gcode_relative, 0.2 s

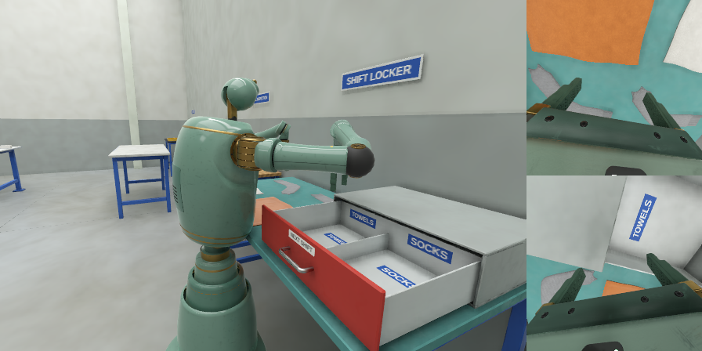R 451 -232 1022, 1 0 -100, -88 -48 -1, 110. L 447 229 1019, 0 0 -100, 9 100 0, 110. Base. Camera -234 -995 1265, 41 89 -21, 91 -42 1

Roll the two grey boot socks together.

M100 (base) 5.4 -5.6 0.2
